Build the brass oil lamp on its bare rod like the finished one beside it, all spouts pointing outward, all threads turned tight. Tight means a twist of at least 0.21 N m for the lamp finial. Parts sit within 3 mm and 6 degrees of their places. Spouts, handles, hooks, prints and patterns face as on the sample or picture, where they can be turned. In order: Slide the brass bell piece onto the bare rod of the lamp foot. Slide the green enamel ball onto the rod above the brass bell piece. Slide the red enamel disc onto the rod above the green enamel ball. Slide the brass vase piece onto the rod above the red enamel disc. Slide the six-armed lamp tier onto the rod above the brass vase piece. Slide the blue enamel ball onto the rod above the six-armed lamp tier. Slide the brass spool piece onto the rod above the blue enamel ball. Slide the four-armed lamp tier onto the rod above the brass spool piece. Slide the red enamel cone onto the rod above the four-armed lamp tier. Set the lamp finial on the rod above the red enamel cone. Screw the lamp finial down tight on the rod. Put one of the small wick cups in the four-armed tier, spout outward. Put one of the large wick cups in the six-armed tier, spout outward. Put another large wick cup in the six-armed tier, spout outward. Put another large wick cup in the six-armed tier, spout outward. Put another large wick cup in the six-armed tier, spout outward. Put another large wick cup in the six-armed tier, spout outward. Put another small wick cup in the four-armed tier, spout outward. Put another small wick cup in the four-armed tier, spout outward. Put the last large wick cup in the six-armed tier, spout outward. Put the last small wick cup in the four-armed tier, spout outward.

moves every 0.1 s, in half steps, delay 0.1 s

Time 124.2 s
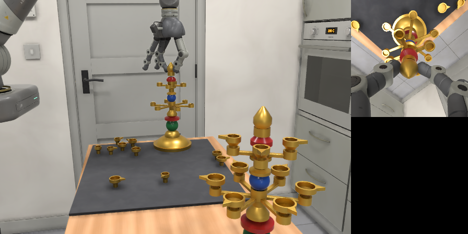C514 R495531557500600501427500568023t500475676i530601674m500521677r470595676e407441516

R500502500499578502500
R500502500500594500500
R500502500498600499500
R500502500500600500500
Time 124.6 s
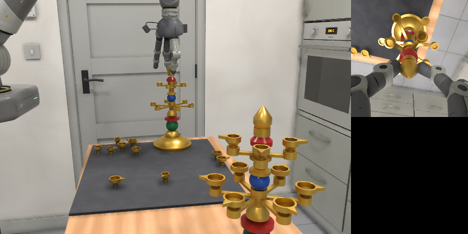C514 R495531557500600500477500597023t500475676i530601674m500521677r470595676e406441518

R500502500500600500500
R498502499500600500500
R500502500500600500500
R500502500500600500500
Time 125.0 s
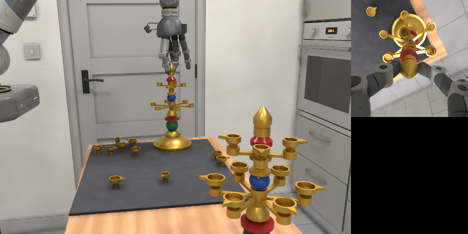C514 R495531557501600500559500581023t500475676i530601674m500521677r470595676e404440524

R498502499502600501500
R498502499502600501500
R498502499499600502500
R498502499499600502500
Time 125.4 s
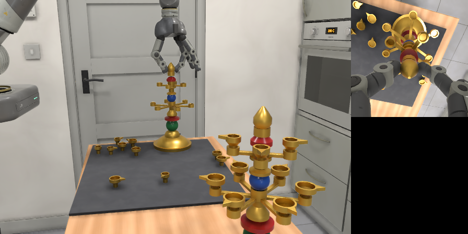C514 R495531557500600500599500517023t500475676i530601674m500522677r470595676e403440528

R498502499500600500500
R498500499500600500500
R498500499502600501500
R498502499501600498500
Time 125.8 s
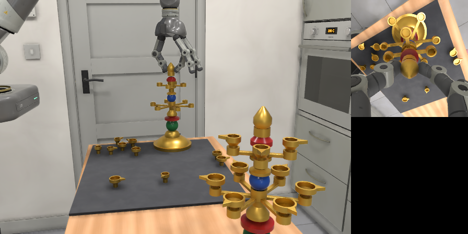C514 R495531557500600500582500443023t500475676i530601674m500522677r470595676e402440532

R498500499500600500500
R498500499500602500500
R498502499500604500500
R498500499500604500500
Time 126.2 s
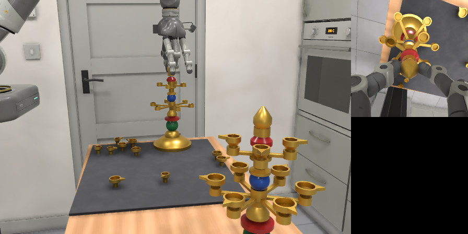C514 R495531557500600500527500404023t500475676i530601674m500522677r470595676e401440535

R498500499500604500500
R498500499501606498500
R498502499501606498500t500509497m500487496
R498502499500604500500t500502499m500497499
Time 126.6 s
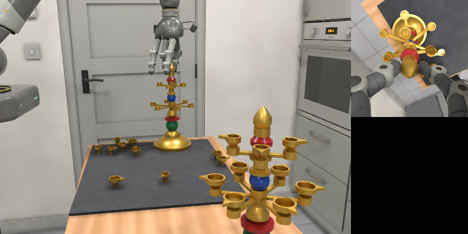C514 R495531557500600500449500414023t500475676i530601674m500522677r470595676e400441540

R498502499500598500500t500499500m500501500
R497502501500582500500t500498500m500503500
R498500499500552500500t500497500m500503500
R501500498500500500500t500497500m500503500
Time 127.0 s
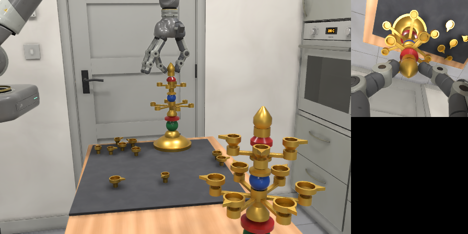C514 R495531557500600500405500468030t500472676i530601674m500525678r470595676e399442545

R501498498500450500500m500503500
R501498498500416500500i500503498r500504498
R501498498500400500500t500499500i500513492r500516491
R500498500500394500500i500517488m500501500r500520489
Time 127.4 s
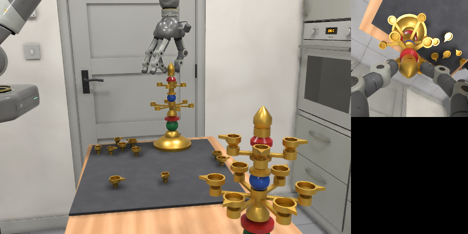C514 R495531557500600500437500422034t500470676i530606671m500527678r470600674e400441541

R500498500500394500500i500516488r500520488
R500498500500396500500i500509492r500514489
R502498501500398500500i500508493r500508493
R502500501500400500500i500508494m500501500
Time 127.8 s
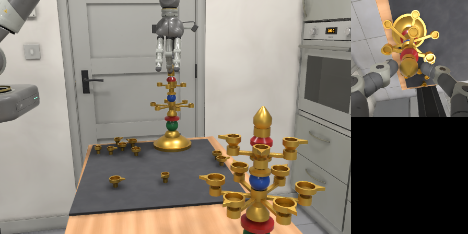C514 R495531557500600500512500401035t500470676i530617664m500528678r470618663e401440536

R500500500500400500500
R500500500500400500500
R500500500502400501500i500503497
R500500500502400501500
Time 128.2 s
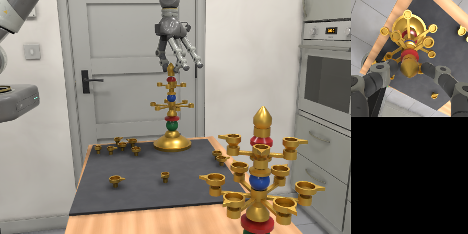C514 R495531557500600500578500438036t500470676i530623658m500529678r470618663e402440532

R500500500500400500500
R500500500500398500500
R500500500500398500500
R500500500500400500500
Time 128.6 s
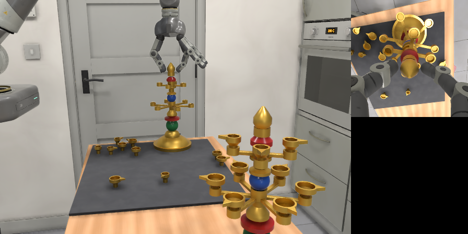C514 R495531557500600500599500512036t500470676i530624657m500529678r470618663e403440528

R498500499500400500500
R498500499500400500500
R500500500500400500500
R500500500500400500500
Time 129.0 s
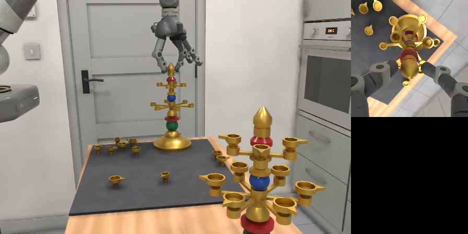C514 R495531557500600500563500578036t500470676i530624657m500529678r470618663e404440524

R500500500500400500500
R500500500500400500500
R500500500500400500500
R501498498498400499500
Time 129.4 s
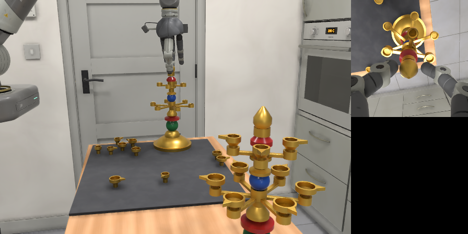C514 R495531557500600501491500600036t500470676i530624657m500529678r470618663e406440520

R498498499500400500500
R497500501500400500500
R501502498500400500500
R500500500500402500500t500505500m500496500r500506494
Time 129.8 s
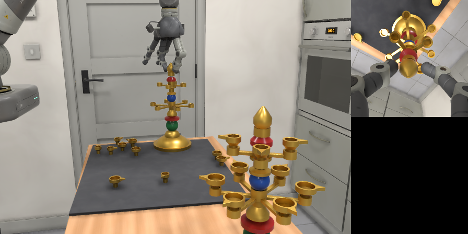C514 R495531557500600500423500564036t500470676i530624657m500529678r470618662e407441516

R500500500500418500500
R500500500500438500500t500505500m500496500
R500500500500468500500t500501500m500496500
Rm500496500
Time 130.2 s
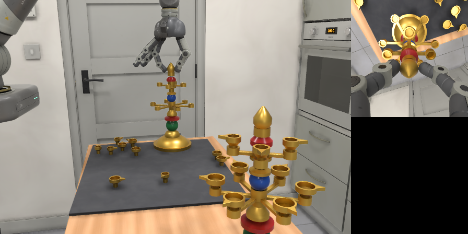C514 R495531557500600500403500523028t500473676i530624657m500525678r470619662e408442514

Rt500502499m500499500
R500500500500500500500t500507498i500497502m500493498r500504496
R500500500t500513496i500493506m500486495r500501500
Rt500515495i500492506m500481493r500496503
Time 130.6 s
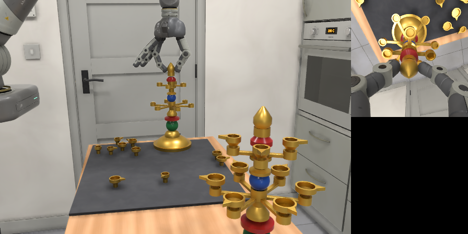C514 R495531557500600500402500522025t500474676i530621659m500523678r470618663e408442514

R497498501500506500500i500492506m500481493r500494505
R497500501500530500500t500514495i500492506m500481493r500492506
R499500502500556500500i500492505r500492505
R499500502500578500500i500492505r500494504
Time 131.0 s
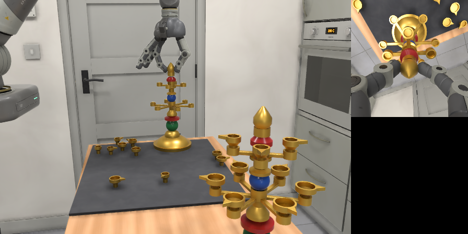C514 R495531557500600500407500537024t500475676i530613666m500522678r470612668e408442514

R499500502500594500500i500492505r500494503
R499500502500600500500i500493504r500493504
R499500502500602500500i500493504
R500500500500600500500i500493504r500494503
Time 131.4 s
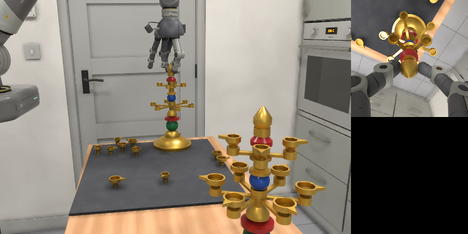C514 R495531557500600500463500593024t500475676i530602672m500522678r470602673e406441519

R500500500500600500500
R500500500500600500500i500494503m500481493r500496502
R500500500500600500500r500496502
R500500500500602500500
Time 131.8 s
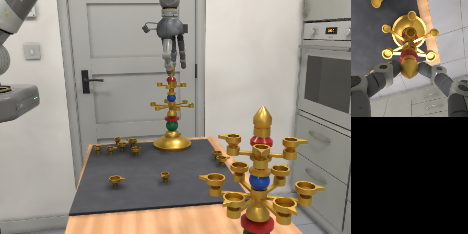C514 R495531557500600500538500592024t500475676i530596676m500522678r470597675e405440523

R500500500500602500500
R500500500500600500500
R500500500500600500500
R500500500500600500500
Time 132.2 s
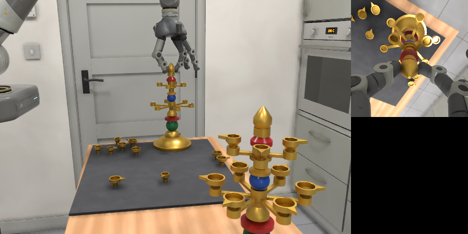C514 R495531557500600500592500539024t500475676i530595676m500522678r470596676e403440527

R500500500500600500500
R498500499500600500500
R498500499500600500500
R499500497500602500500
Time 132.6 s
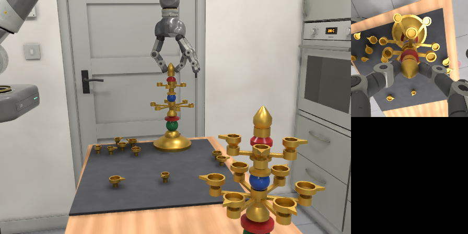C514 R495531557500600500596500473024t500475676i530595676m500523678r470596676e402440530

R499500497500602500500e498500512
R498500499500600500500
R498498499500600500500
R498498499500600500500
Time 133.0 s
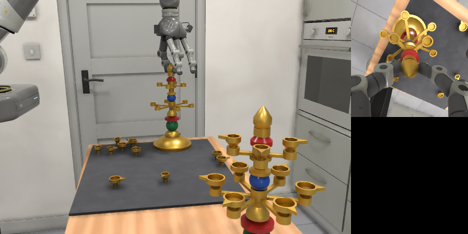C514 R495531557500600500549500413024t500475676i530595676m500522678r470596676e401440533

R498500499500600500500
R498498499500602500500
R498498499500602500500
R498498499500604500500t500510497m500485495r500499500
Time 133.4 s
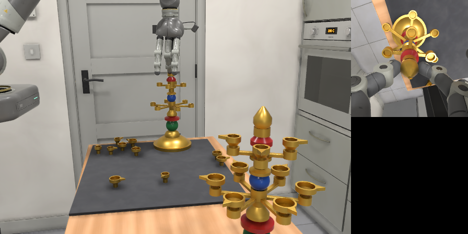C514 R495531557500600500464500407024t500475676i530595676m500522678r470596676e400440539

R498498499500606500500t500504499m500495498
R498498499500602500500t500499500m500501500r500501500
R497500501500586500500t500498500m500502500r500501500
R498500499500562500500t500497500m500503500
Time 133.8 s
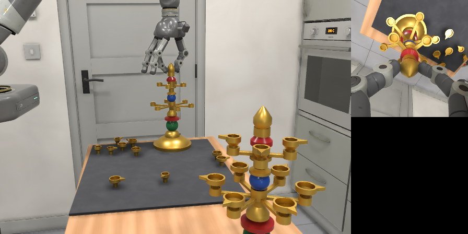C514 R495531557500600500410500456028t500473676i530595676m500524678r470596676e399441544

R501500498500510500500t500497500m500504500
R501500498500458500500m500503500
R501498498500422500500i500504498r500503498
R500498500500402500500t500499500i500515492m500501500r500515491
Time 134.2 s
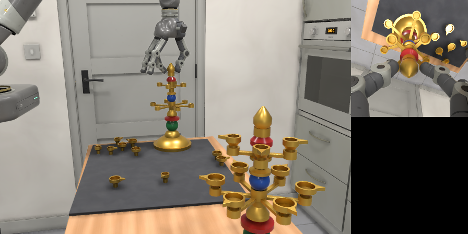C514 R495531557500600500421500438034t500470676i530595676m500527678r470596676e399441542

R500500500500394500500i500520489r500520487
R500500500500394500500i500519488m500501500r500516490
R500500500500396500500i500514490r500513491
R500500500500398500500t500499500i500510492r500509493
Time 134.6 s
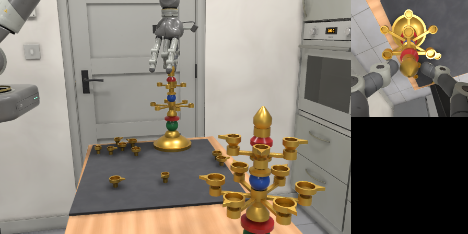C514 R495531557500600499491499400035t500470676i530618663m500528678r470617663e401440538

R500500500502400501500r500507494
R501500498502400501500i500504497r500505496
R501498498500400500500
R500498500500400500500
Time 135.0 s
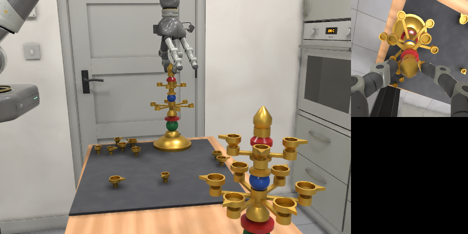C514 R495531557500600500563500422036t500469676i530625657m500528678r470625657e402440533

R500500500500400500500
R500502500500400500500
R500500500500400500500
R500500500500398500500
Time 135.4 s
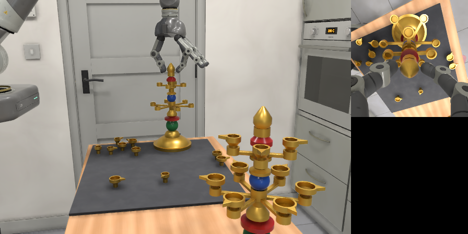C514 R495531557500600500599500489036t500469676i530625657m500528678r470625657e403440529

R500500500500398500500
R500500500500400500500
R500500500499400502500
R498500499499400502500
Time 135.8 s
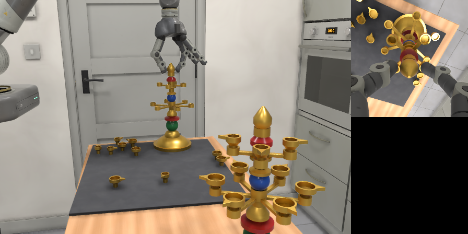C514 R495531557500600500578500563036t500469676i530625657m500528678r470625657e404440525

R500500500500400500500
R500498500500400500500
R498500499500400500500
R500500500500400500500
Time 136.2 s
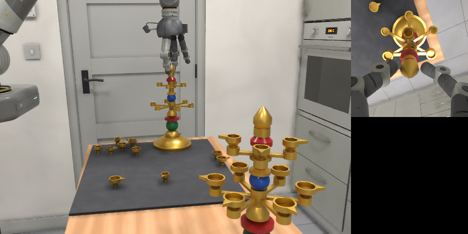C514 R495531557500600500521500598036t500469676i530625657m500528678r470625657e405440522

R500500500500400500500
R500500500500400500500
R500500500500400500500
R500500500500400500500
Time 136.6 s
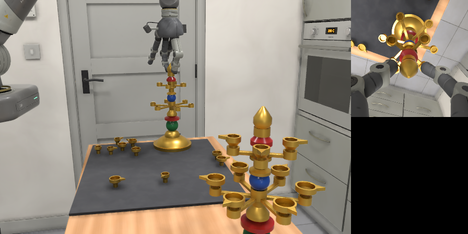C514 R495531557500600500439500579036t500469676i530625657m500528678r470625657e407441517

R498500499500402500500t500504499m500497500
R498500499500414500500t500506499m500496500
R501500498500432500500t500505500m500496500
R500500500499462502500t500501500m500496500
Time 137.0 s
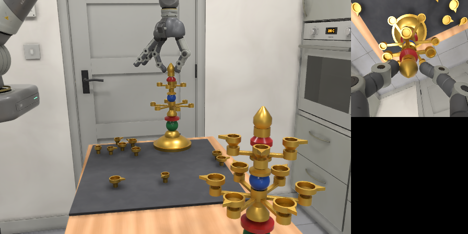C514 R495531557500600500405500530030t500472676i530625657m500526678r470625657e407441514

R499500502499488502500t500499500m500496500
Rm500495500
Rt500503499m500498499
R500500500501504498500t500509498i500497502m500491497r500497502
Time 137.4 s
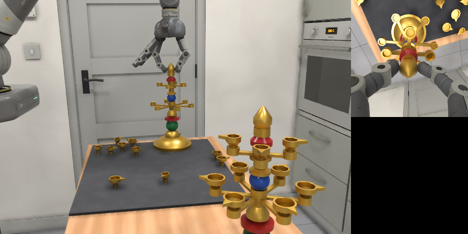C514 R495531557500600500402500520028t500472676i530625657m500522678r470625657e408442514

R500500500500524500500t500514496i500493506m500484494r500493506
R500500500500550500500t500514496i500493506m500481493r500493506
R500500500500576500500t500514495i500492506m500480492r500492506
R500500500500592500500i500492506r500492506
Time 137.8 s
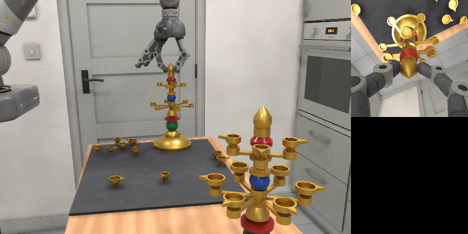C514 R495531557500600500415500553024t500474676i530617664m500522678r470617664e407441516

R500500500500600500500i500492506r500492506
R500500500500602500500i500492505r500492505
R500500500500600500500i500492505r500492505
R500500500500600500500i500493504r500493504
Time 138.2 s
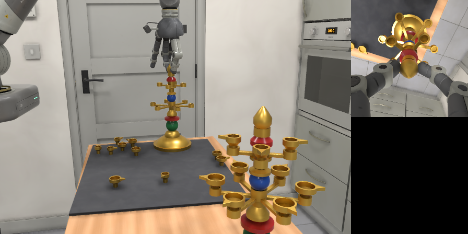C514 R495531557500600500476500597024t500475675i530607671m500522678r470607671e406441520

R500500500500600500500i500493504r500493504
R500500500500602500500
R500500500500602500500i500495502r500495502
R500500500500600500500
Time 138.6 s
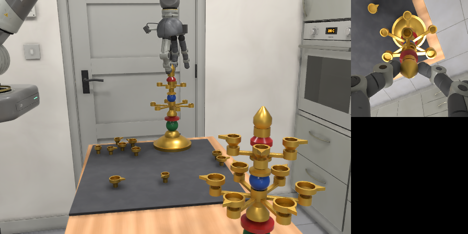C514 R495531557500600500552500586024t500475675i530599674m500522678r470599674e405440523

R500500500500600500500t500513496i500497501r500497501
R498500499500600500500i500496501r500496501
R498500499500602500500
R498500499500602500500
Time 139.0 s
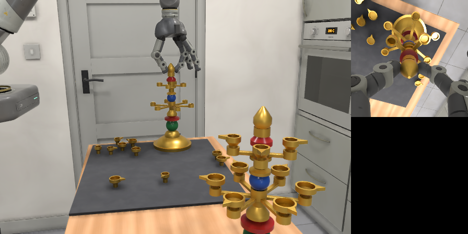C514 R495531557500600500597500525024t500475675i530594676m500522678r470594676e403440527

R498500499500600500500
R498500499499600502500
R498500499499600502500
R498500499500602500500
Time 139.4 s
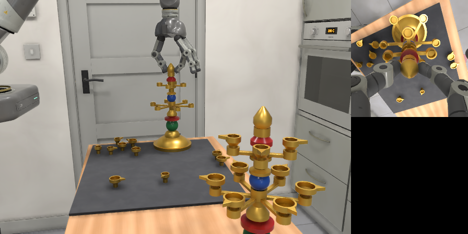C514 R495531557500600500591500459024t500475675i530594676m500522678r470594676e402440531

R498500499500602500500
R498500499500600500500
R498500499500600500500e496500511
R498500499500602500500
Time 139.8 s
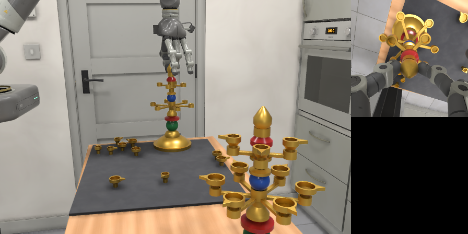C514 R495531557500600500526500403024t500475676i530594676m500522678r470594676e401440535

R498500499500600500500
R498500499500602500500
R498500499500604500500t500511496m500483494
R497500501500606500500t500505499m500493498
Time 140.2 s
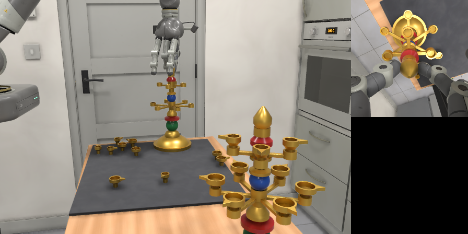C514 R495531557500600500450500414024t500475676i530594676m500522678r470594676e400440540

R497500501500604500500t500499500m500501500
R497500501500590500500t500498500m500502500
R499500502500570500500t500497500m500503500
R501500498500522500500t500497500m500503500
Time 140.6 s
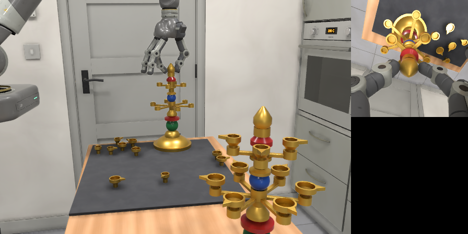C514 R495531557500600500406500465029t500472676i530594676m500524678r470594676e399441544

R501498498500468500500i500504498m500503500r500504498
R501498496500426500500i500514493m500503500r500514493
R501500498500404500500i500522488r500522487
R500500500500396500500i500518489r500520488
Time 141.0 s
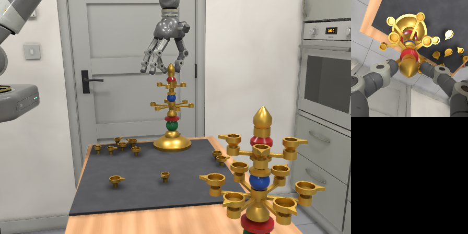C514 R495531557500600500425500434034t500470676i530603672m500527678r470603672e399441542

R500500500500394500500i500513491
R500500500500394500500i500510492r500508494
R500498500500396500500i500508494r500507495
R500498500500400500500
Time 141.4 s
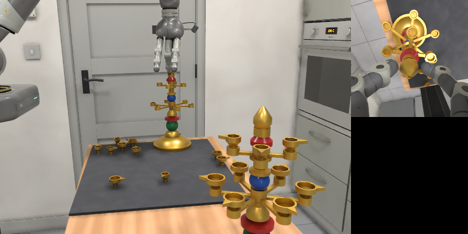C514 R495531557500600500507500400035t500470676i530623658m500528678r470621660e401440536

R500500500500400500500
R500500500500400500500r500501499
R500500500502400501500
R500500500500400500500
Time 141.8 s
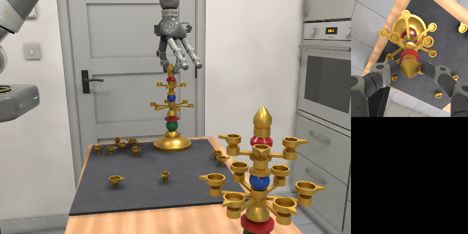C514 R495531557500600500568500426035t500470676i530625657m500528678r470624657e402440533

R500500500500400500500
R500500500500400500500
R500500500500400500500
R500500500500398500500
